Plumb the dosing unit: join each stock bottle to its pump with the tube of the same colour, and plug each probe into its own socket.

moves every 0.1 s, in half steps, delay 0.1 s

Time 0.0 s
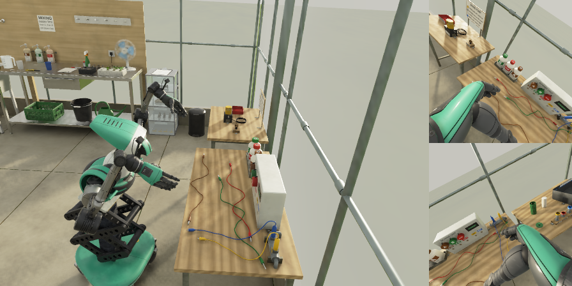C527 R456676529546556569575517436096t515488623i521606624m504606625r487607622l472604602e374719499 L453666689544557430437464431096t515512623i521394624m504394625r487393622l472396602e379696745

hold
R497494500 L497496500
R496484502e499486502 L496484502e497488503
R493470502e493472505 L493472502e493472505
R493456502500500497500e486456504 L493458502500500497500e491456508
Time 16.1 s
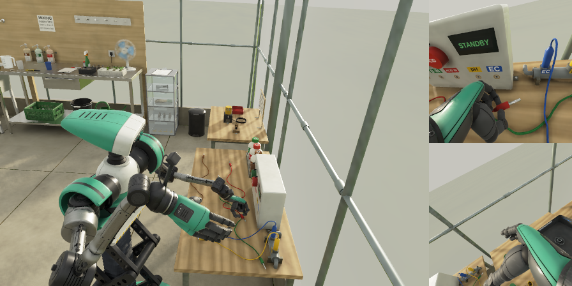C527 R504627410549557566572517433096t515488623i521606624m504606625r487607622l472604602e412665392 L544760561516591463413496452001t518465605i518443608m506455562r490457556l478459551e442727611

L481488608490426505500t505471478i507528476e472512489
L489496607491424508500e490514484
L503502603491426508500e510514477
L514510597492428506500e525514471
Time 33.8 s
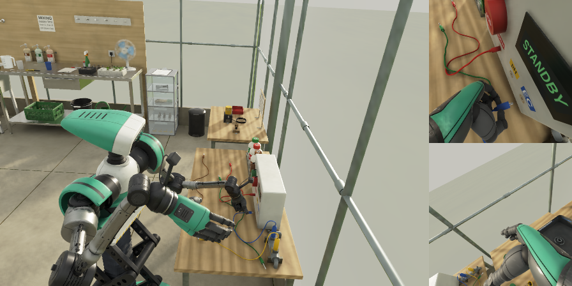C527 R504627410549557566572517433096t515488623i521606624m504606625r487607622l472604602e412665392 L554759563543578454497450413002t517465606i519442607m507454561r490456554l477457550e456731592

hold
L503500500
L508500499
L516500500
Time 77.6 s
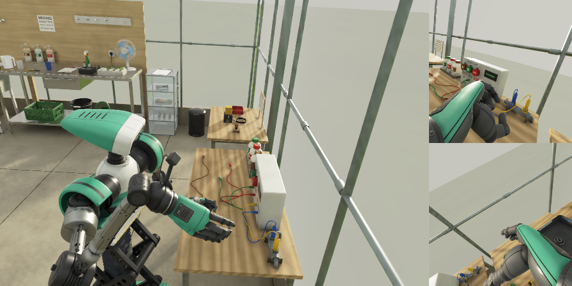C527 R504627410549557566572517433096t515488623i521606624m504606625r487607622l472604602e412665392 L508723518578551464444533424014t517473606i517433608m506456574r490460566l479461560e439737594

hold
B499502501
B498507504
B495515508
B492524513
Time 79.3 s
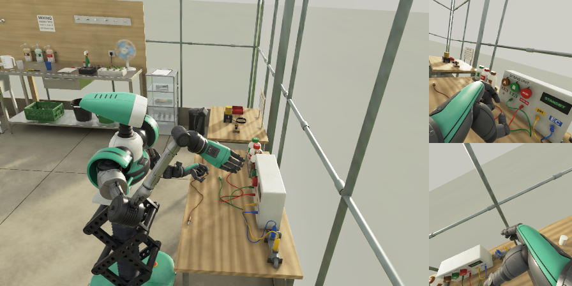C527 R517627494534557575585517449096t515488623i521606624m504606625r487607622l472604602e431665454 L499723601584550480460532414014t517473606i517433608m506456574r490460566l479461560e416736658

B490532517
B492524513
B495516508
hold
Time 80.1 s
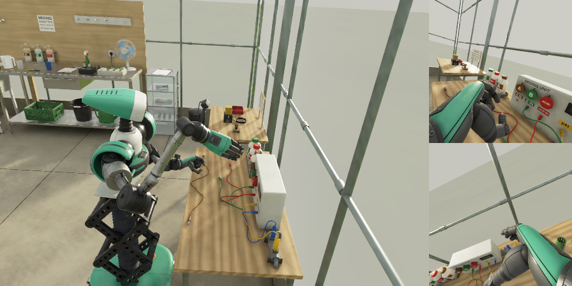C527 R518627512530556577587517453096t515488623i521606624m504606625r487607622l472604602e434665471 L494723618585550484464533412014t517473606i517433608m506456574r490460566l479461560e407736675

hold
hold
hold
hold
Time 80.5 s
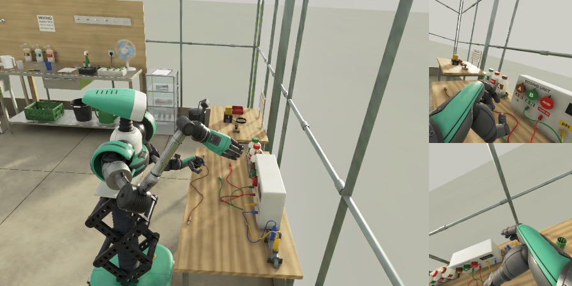C527 R518627513530557577587517453096t515488623i521606624m504606625r487607622l472604602e434665471 L494723619585550484465532412014t517473606i517433608m506456574r490460566l479461560e407736675

hold
hold
L497504495500504503500
L493510486503508505500
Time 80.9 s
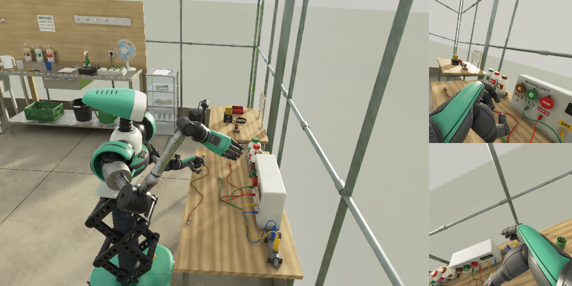C527 R518627512530557577587517453096t515488623i521606624m504606625r487607622l472604602e434665471 L494723618585550484464533412014t517473606i517433608m506456574r490460566l479461560e407736675

L486524470508518512500
L480536453511528520500
L471552433514538530500
L466564417517546536500e507500501
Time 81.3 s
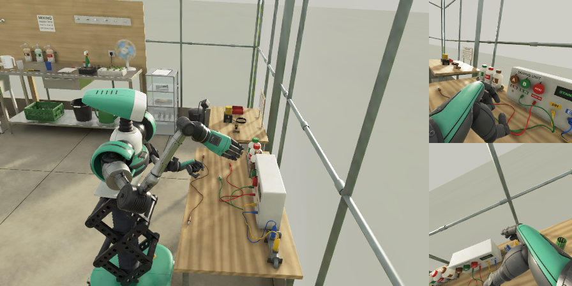C527 R518627512530557577587517453096t515488623i521606624m504606625r487607622l472604602e434665471 L491729611576560476449533420014t517473606i517433608m506456574r490460566l479461560e406736675

L463572408520554538500e515500495
L463574405520556538500e522502487
L461576401520556541500e527506475
L463576399519556540500e534508466
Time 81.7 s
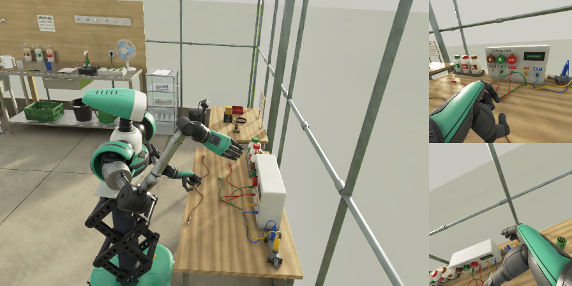C527 R518627513530557577587517453096t515488623i521606624m504606625r487607622l472604602e434665471 L481746589542583462415521453014t517473606i517433608m506456574r490460566l479461560e410737672

L466572407517552538500e537508460
L473568418514544533500e534508458
L480554438510532525500
L485542456507522517500
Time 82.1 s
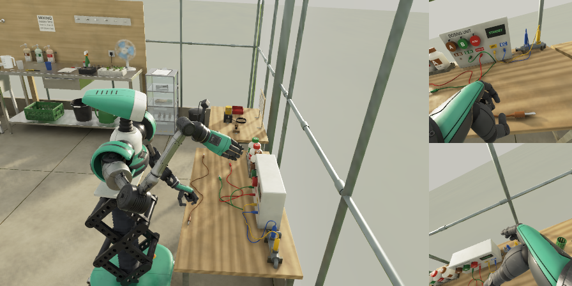C527 R518627512530557577587517453096t515488623i521606624m504606625r487607622l472604602e434665472 L474760573510592463402503482014t517473606i517433608m506456574r490460566l479461560e416739665

L494524476503512508500
L498514490
hold
L500502500500500500500
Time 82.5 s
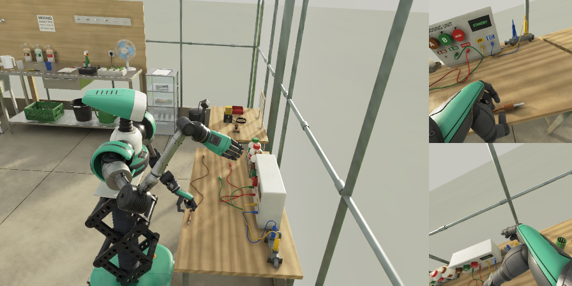C527 R518627512530557577587517453096t515488623i521606624m504606625r487607622l472604602e434665472 L473764570505593464401500487014t517473606i517433608m506456574r490460566l479461560e417739663

hold
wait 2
L504504498500506500500t500498499i500502499
L510510498500512500500t501490497i501509497m500500498r500500498l500500498
L520524496500522500500t500498499i500502499m500500499r500500499l500500499
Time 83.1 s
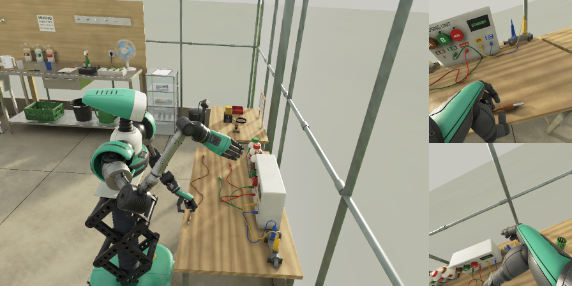C527 R518627512530557577587517453096t515488623i521606624m504606625r487607622l472604602e434665472 L474765569503593464400500491010t517470605i518435607m506456574r490460566l479461559e418739663

L525536492500530500500t501491497i501509497m500500498r500500498l500500498
L522544490500526500500t500504502i499497502m500500501r500500501l500500501
L513542490500516500500
L505532491500508500500
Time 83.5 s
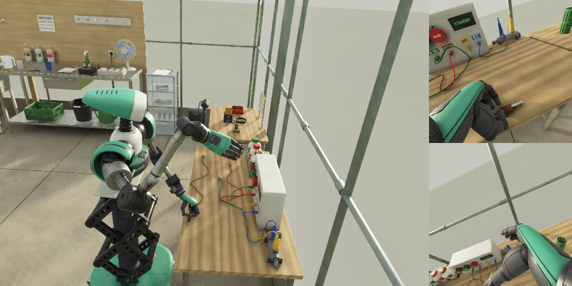C527 R518627513530557577587517453096t515488623i521606624m504606625r487607622l472604602e434665472 L478773568497593464400500508007t518469605i518437607m506456573r490460566l479461559e421737666

L501518493m500500501
hold
L498508499t500501501
hold
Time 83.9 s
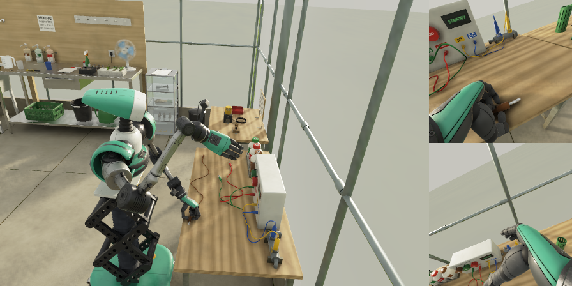C527 R518627513530557577587517453096t515488623i521606624m504606625r487607622l472604602e434665472 L478774567497593464400500509009t517470605i518436607m506456574r490460566l479461559e422737666

Li500499501
Lt500502502
L497506500t500496502i500504501
L498502499t500496501
L498500499i500505500
Lt500497500i501505500
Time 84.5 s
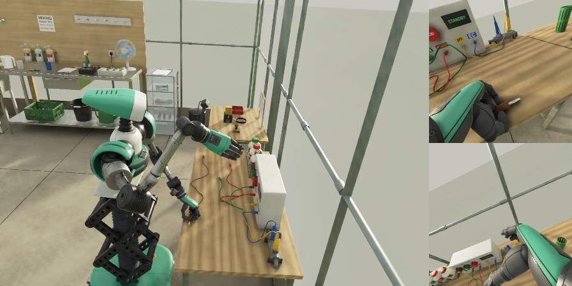C527 R518627513530557577587517453096t515488623i521606624m504606625r487607622l472604602e434665471 L478774567497593464400500509005t518468606i518439608m506456574r490460566l479461559e422737665

Lt500501500i500501500
Lt501490494i502511493m500500498r500500499l500500499
Lt503478486i505521484m500500497r500500497l500500497
Lt504474482i506524481m500500497l501500497
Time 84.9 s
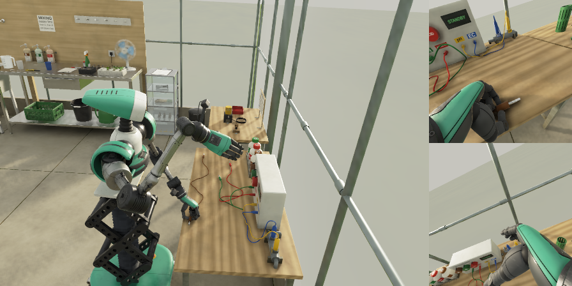C527 R518627512530557577587517453096t515488623i521606624m504606625r487607622l472604602e434665471 L478775567496593465400500509002t518466605i518441607m506456573r490460566l478461559e422737665

Lt503479488i505520487m500500497r500500497
Lt502482490i504518490m500500497r500500497l501499498
L500490503500498500500t501487493i503514493m500500497l501499498e507496504
L503474505500496500500t501487493m500500497r500500497l500500498
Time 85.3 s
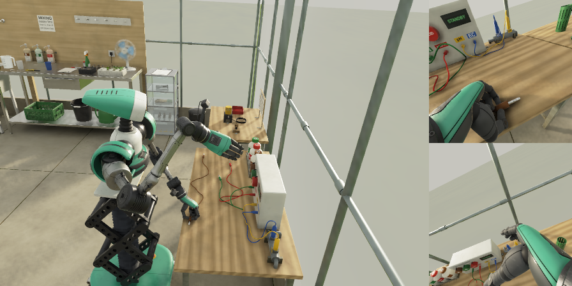C527 R518627512530557577587517453096t515488623i521606624m504606625r487607622l472604602e434665472 L478774567497593464400500509000t518464605i518442607m507456570r490460562l479460556e421737665

L515462516499490502500m500500497r500500497l500500498
L529458533497480500500
L548462555496466502500m500500497r500499497l500499498
L565472577495452503500
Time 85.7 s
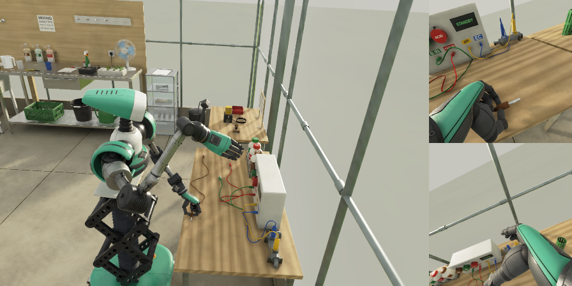C527 R518627512530557577587517453096t515488623i521606624m504606625r487607622l472604602e434665472 L481768570499593463400499502001t518465605i518442607m507456566r490460559l479460553e423736666

L582480592493442505500
L590486601493438505500m500499498r500499499l500499499e502498504
L593488604493434505500t502484490i504517489e511498496
L594488605495432503500t503480488i505520487r499498499e518498489
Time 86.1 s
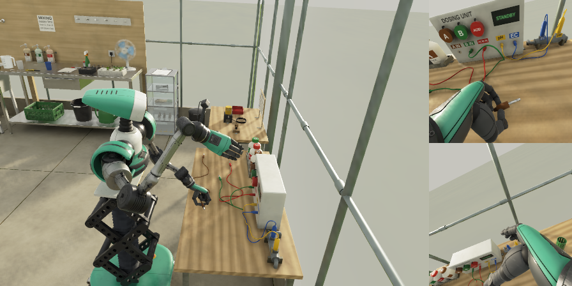C527 R518627512530557577587517453096t515488623i521606624m504606625r487607622l472604602e434665471 L498763590512591461408495461001t518465605i518442607m507456563r490459557l478459552e422736668

L594488605495432503500t503478485i505522484e523498480
L594488605493434505500t504475483i506524482e531496474
L596486604493434505500t504473480i507526479e540492469
L594488602493434505500t504472478i507527477e551488465
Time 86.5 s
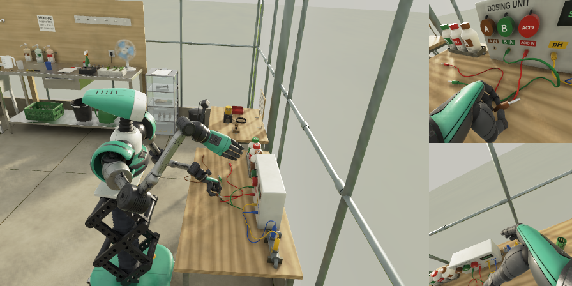C527 R518627512530557577587517453096t515488623i521606624m504606625r487607622l472604602e434665472 L515762608525590465431491428001t518465605i518442607m507455563r490458556l478458551e426735665

L594486599495434503500e558480463
L592488598495436503500t504472479e565472464
L586488587495442503500
L573492571495452503500
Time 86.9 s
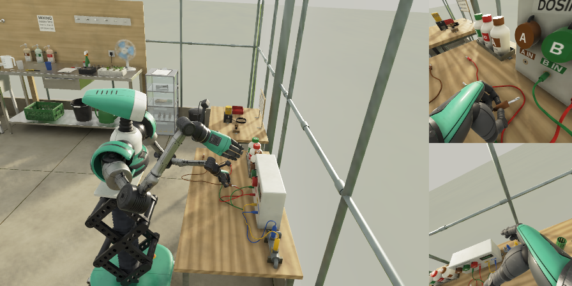C527 R518627512530557577587517453096t515488623i521606624m504606625r487607622l472604602e434665471 L534759629536590474470485406000t518464605i518441607m507455563r490458556l478458551e437732659

L559492548497466503500e557460486
L542494528499480502500e543464500
L527496515500490500500e527476505
L512498505t504474480i507527478r500499499
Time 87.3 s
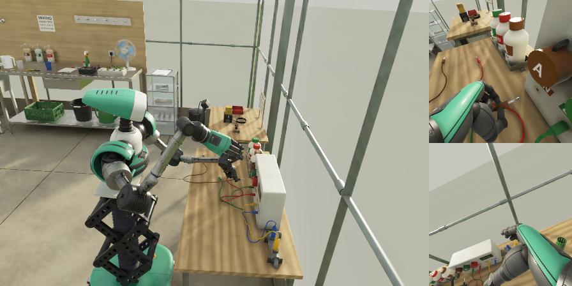C527 R518627512530557577587517453096t515488623i521606624m504606625r487607622l472604602e434665471 L547758640539590482496482402000t518463605i518441607m507455563r490458556l478458551e449723655

L504498501t503478484i506525482m500499499l500499499
L501500498t502481488i505521486m500499498r500499498l500499498
Lt502485491i504518489m500499498r500499498
Lt501488493i503515491r500499499
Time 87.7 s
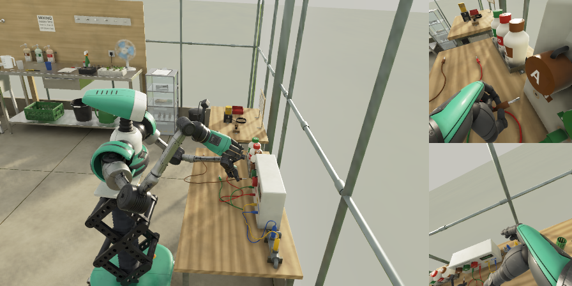C527 R518627512530557577587517453096t515488623i521606624m504606625r487607622l472604602e434665472 L548758641540590482497482402001t518464605i518441607m507454562r490457555l478457550e450723655

Lm500500501l500501500
L500498500
L503498500r500500501l501501501
L507498498
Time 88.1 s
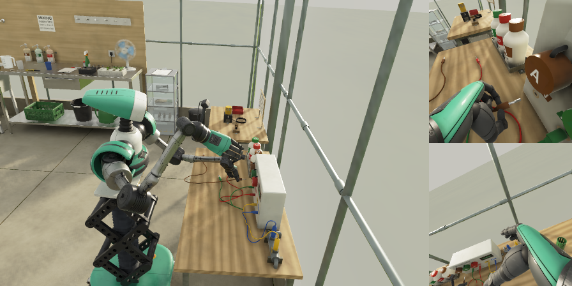C527 R518627512530557577587517453096t515488623i521606624m504606625r487607622l472604602e434665472 L548758641540590482496482402002t518465605i519442607m507454561r490456554l477458550e450723655

L517500496
L526500494
L531498492
L528498492
